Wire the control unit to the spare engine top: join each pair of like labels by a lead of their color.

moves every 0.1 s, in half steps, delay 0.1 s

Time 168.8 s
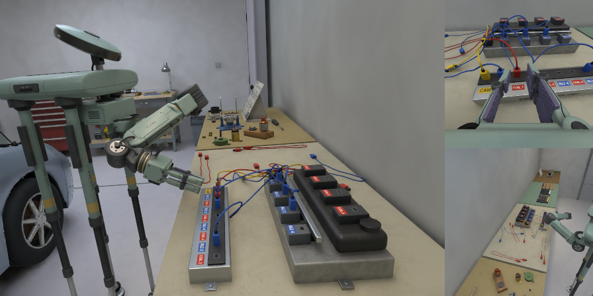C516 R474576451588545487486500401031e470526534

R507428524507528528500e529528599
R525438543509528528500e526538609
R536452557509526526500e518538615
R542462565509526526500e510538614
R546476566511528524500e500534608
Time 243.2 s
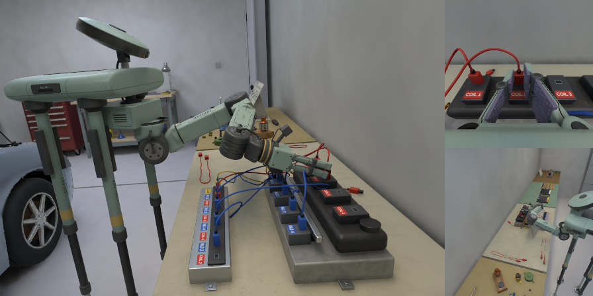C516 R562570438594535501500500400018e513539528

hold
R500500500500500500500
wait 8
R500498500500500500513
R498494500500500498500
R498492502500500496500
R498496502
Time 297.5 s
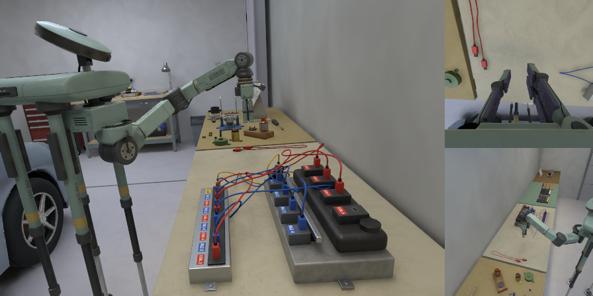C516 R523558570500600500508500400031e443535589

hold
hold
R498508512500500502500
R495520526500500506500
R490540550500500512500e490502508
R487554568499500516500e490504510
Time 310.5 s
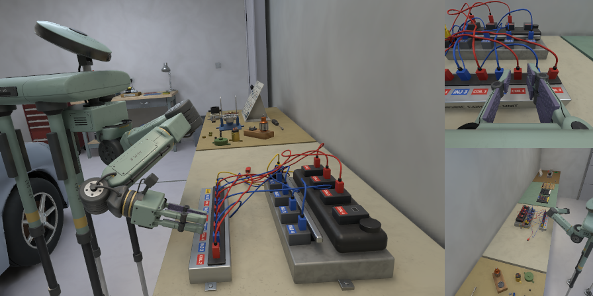C516 R476582408594533494494499400031e467533484

R483404521505530528500
R502410544505530528500e529474623
R519428569507530526500e544516640
R530450587509530526500e544540650
R538466600509530526500e534550658
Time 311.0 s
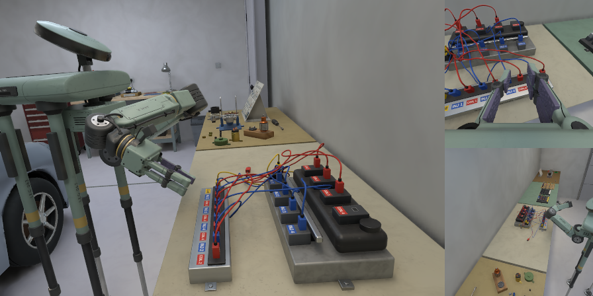C516 R475560418579555474469500405031e474531515

R540476604511530524500e515546659
R542486602513530525500e500546648
R542492600513530523500e493556630
R542494602515530523500e489564610
R542496602517530523500
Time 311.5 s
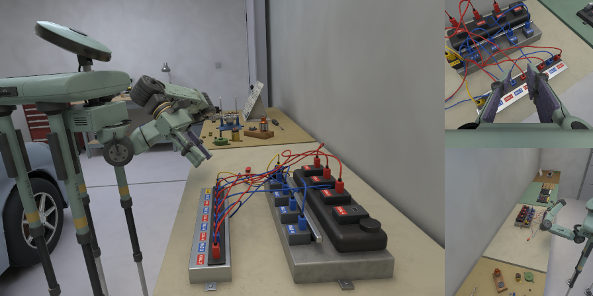C516 R486555447553575461441500419031e475545551

R540496598519528521500
R540496598519528521500e475524567
R540496600521530521500e463496567
R540496602521530519500e457478560
R538496596521530517500e458468548
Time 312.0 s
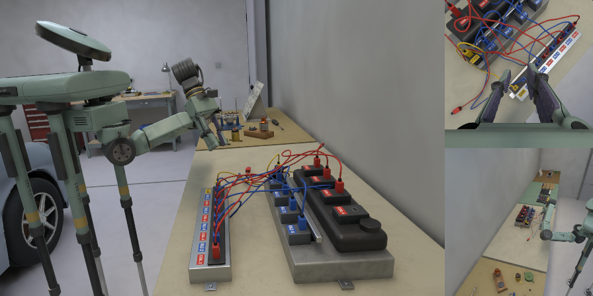C516 R496554473528589464422499438031e467549570

R538494596523530515500e456456540
R538494598525530513500e461452528
R538494598526530511500e465454519
R536496596526530511500e480468507
R536500596526530511500e480462501
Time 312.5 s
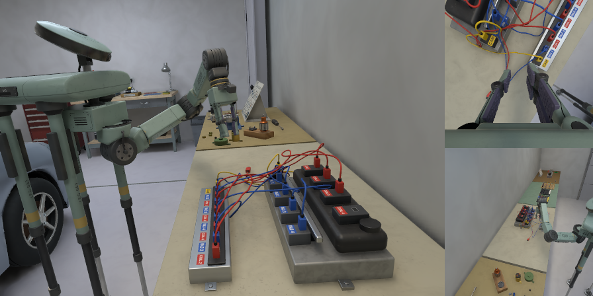C516 R504553496510597477409500458031e458539577

R538506596528530509500e482466499
R536514594528530505500e484472499
R534530587528532505500e484476501
R531546581530530503500
R525566569530530501500
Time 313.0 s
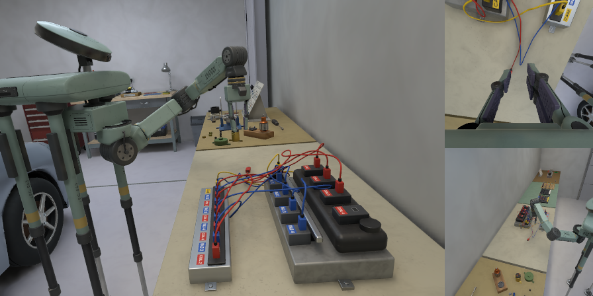C516 R514557520499600499401499485031e454533577

R520582553528530501500
R515594535528530499500
R509598520528530497500e496504508
R504594508526530495500e494492502
R498584502524526495500
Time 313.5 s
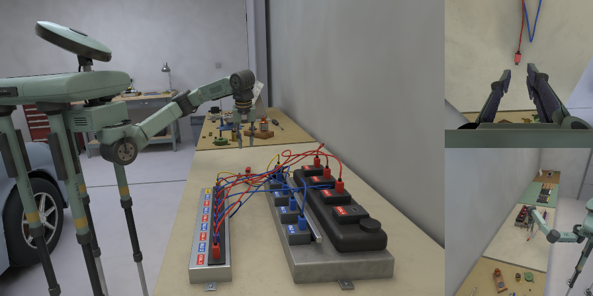C516 R518582531504596526401500514031e454536580

R498564498516520497500
R500538496508510498500
R500518498
R498506500500502500500
hold
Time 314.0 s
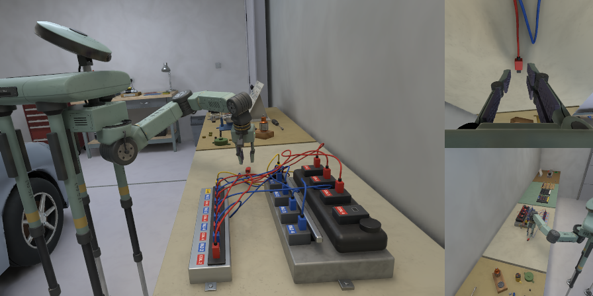C516 R517591530508594534403500524031e455538580

R500500500500500500500
hold
R502518500500498500500
R502536500500496500500
R502546500500496500500
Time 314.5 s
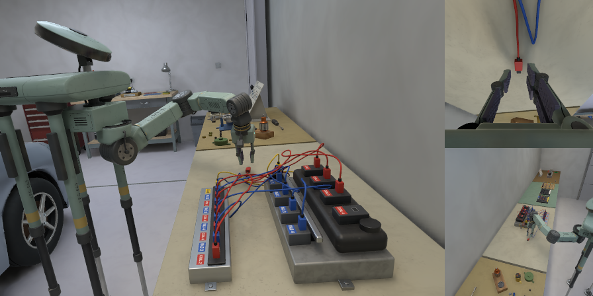C516 R517594530508594534403500523031e456540580

R502540500
R500530500
R500518500
R500508500
hold
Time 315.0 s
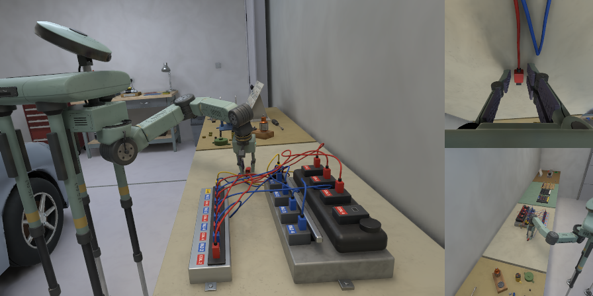C516 R518602530507594534402500522031e457543580

R500502500
hold
R500502500500500500469
hold
hold
hold
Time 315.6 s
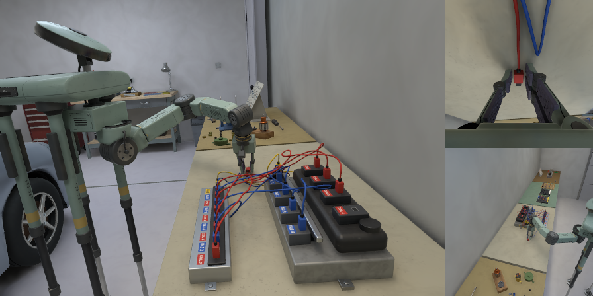C516 R518602530507594534402500522019e457543580

hold
hold
hold
R502490500496496500500
R502472500492492500500
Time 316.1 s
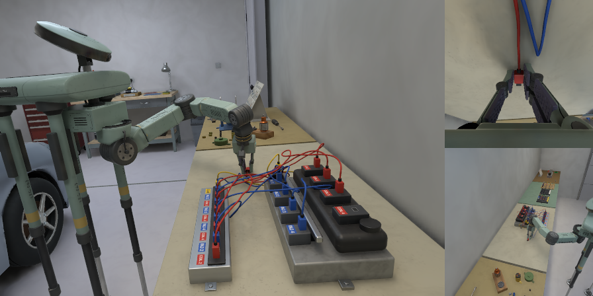C516 R518601530507594533402500521018e457543580

R500442498486484501500
R498414494482478503500
R497396482478474503500
R493392468478474503500
R488400453478474501500
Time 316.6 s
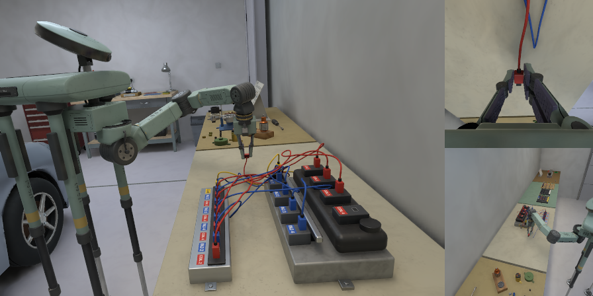C516 R517580527501598518400500502018e454536579

R486402441478472499500
R485414433478474497500
R483420423478474497500
R483430415478474497500
R486434407476474495500
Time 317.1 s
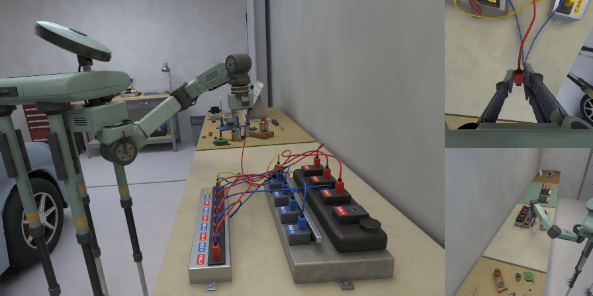C516 R513555506501600496403500476018e455528572

R490446404476474493500
R492454400478474493500e523498465
R498462398478474493500e532508463
R502468392478474491500e540518458
R505474390478472489500e534512455
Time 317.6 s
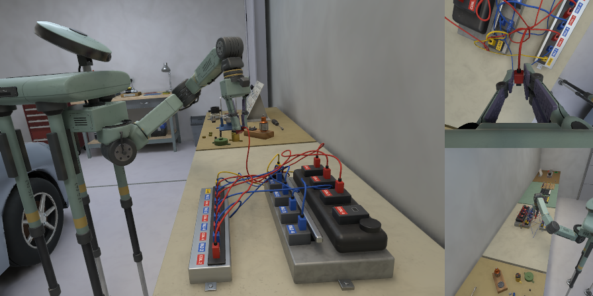C516 R512545482510597480410500456018e461526562

R507482388479474487500e536518451
R511488388481474487500e534514445
R513492388481474485500e536520441
R513494386481474485500e535522435
R513494388481474483500e533522429
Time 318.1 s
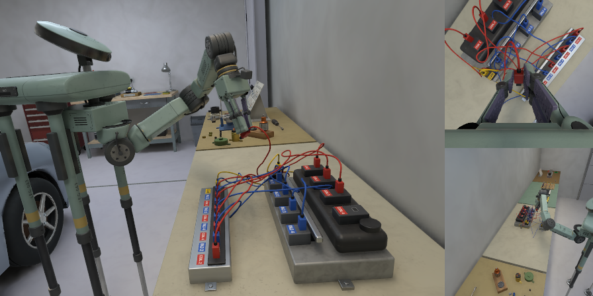C516 R514542453527591468423500436018e471531547

R513494386483472483500e527516423
R511494386485472481500e521512419
R513494386485474481500e518512411
R517494387485474479500e514516402
R525494387487474479500
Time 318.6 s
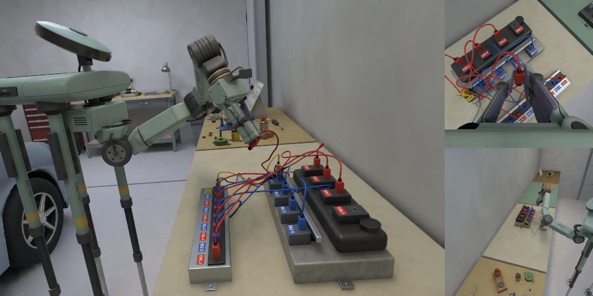C516 R517540423548580464441499419018e476534523

R535496391487474477500e494502400
R550494400487474477500e492512396
R568498411489474478500e486514399
R587500430491472478500e482512409
R600500454491472476500e481508427
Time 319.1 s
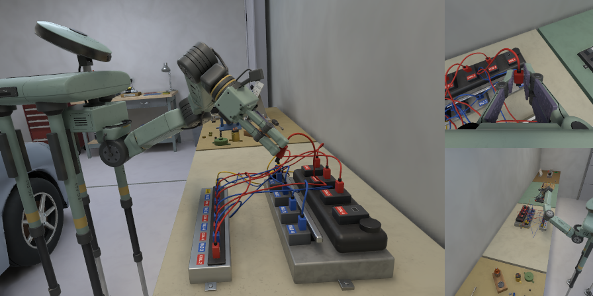C516 R531539398569567471462499408018e473536497

R611508477493472474500e483514439
R616516493493474474500
R606538500495474474500
R592560502497474476500
R564580499499474476500
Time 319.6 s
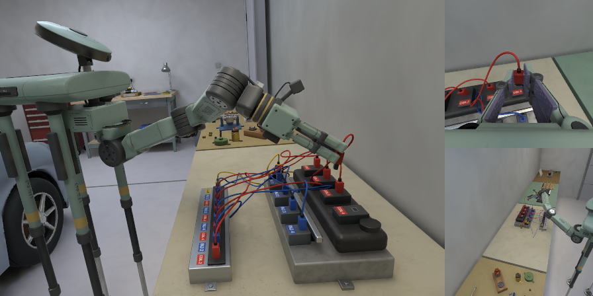C516 R558546395586550487485499401018e469542481

R538586500499474476500
R516570501499480480500
R506546502500486488500
R502522502500492494500
R500508502
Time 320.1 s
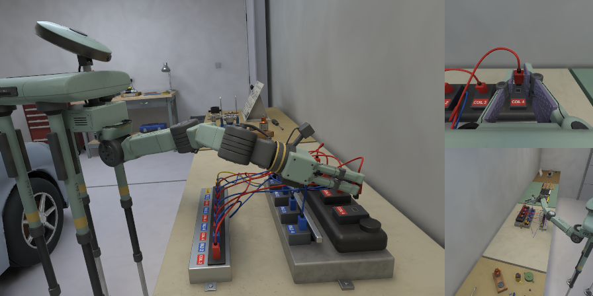C516 R563561394593537500501499400018e469551476

hold
hold
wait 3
R502500500
hold
hold
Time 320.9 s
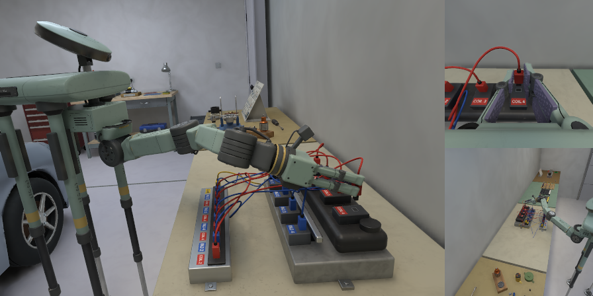C516 R563561394593537501501499400018e469552476

hold
R498510502500500498500
R496520502500500496500
R498524500
R502520500
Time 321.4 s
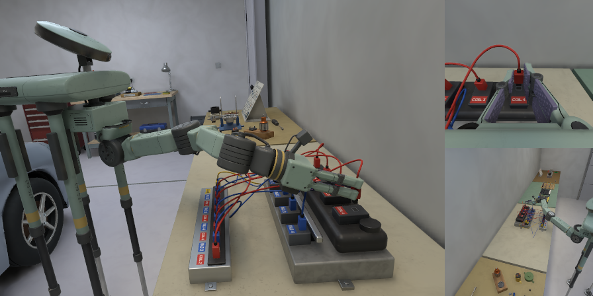C516 R562565394594535500501499400018e470553477

R502516500
R500514500
R500516500
R502522502
R506532502500500504500
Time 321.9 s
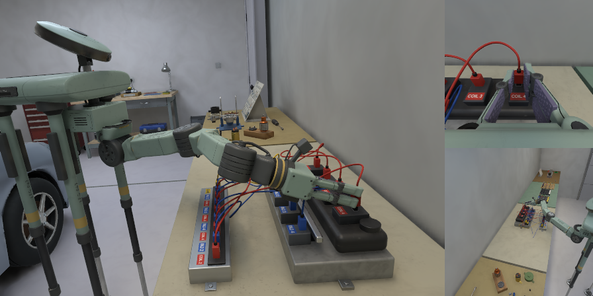C516 R563569394594534500501499400018e471555478

R510544504502498506500
R514550505504498508500
R518560505504498510500
R518556505
R516554505
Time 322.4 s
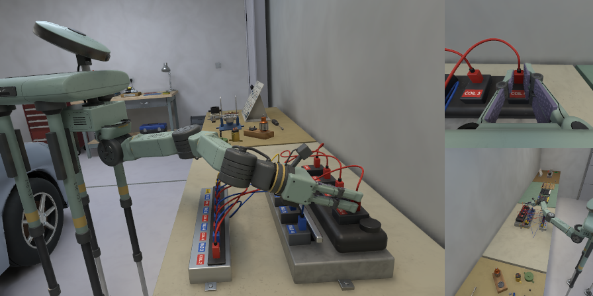C516 R563571394594534500501499400018e471557477

R512538502502498508500
R506520502502500506500
R504508500502500504500
R500498500500500502500
hold
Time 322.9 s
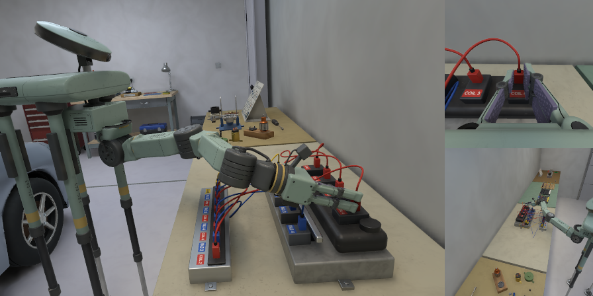C516 R563571394594535500501499400018e471556478

hold
R500496502500500500519
R500498500
hold
hold
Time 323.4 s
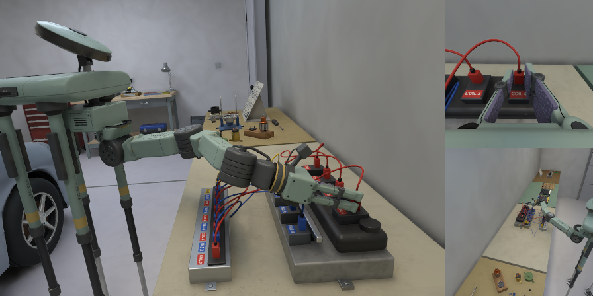C516 R563571395594535500501499400032e471556478

hold
hold
R498500500
R488496500e500486508
R472488501e503480512
R450470500
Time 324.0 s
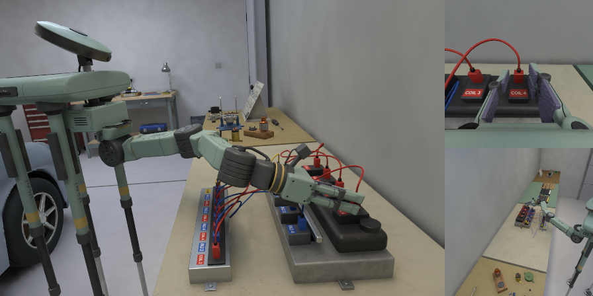C516 R561570394594535500501499400037e471553479

R438452499
R438430499500500504500
R446414502502498508500
R446410506501498514500
R436414507501500518500
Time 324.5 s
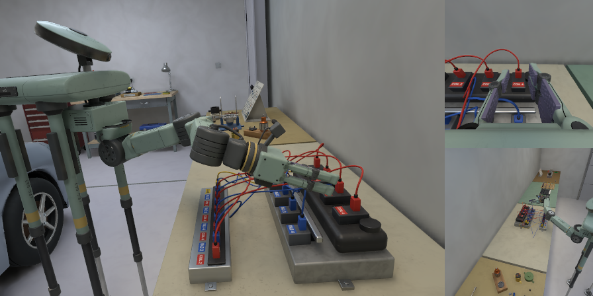C516 R545552395592539501501500400037e469543482

R423428513499500520500
R413442516499500520500
R407454520501500522500
R405460522501500522500
R405466522501498522500
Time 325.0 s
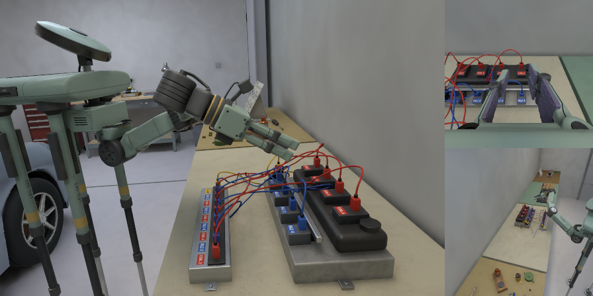C516 R522537399583555500500500400037e466531485

R403470522501498522500
R409474520501498522500
R423478519501498520500
R447486512501498516500
R466492507502500512500
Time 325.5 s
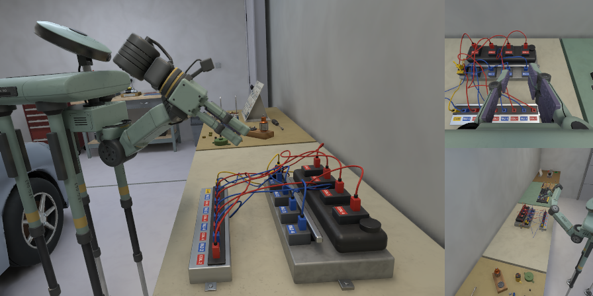C516 R503530404574568500500500400037e463526486

R486496503
hold
hold
hold
R500502500
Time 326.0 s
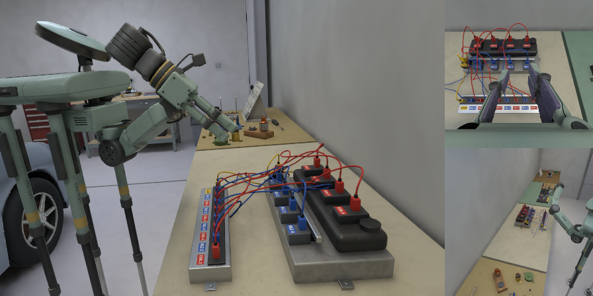C516 R500529404571571501500501400037e462525485

hold
hold
hold
hold
hold
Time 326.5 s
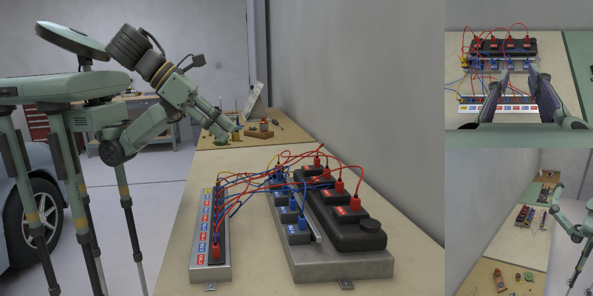C516 R500530404571571501500501400037e463525485

done
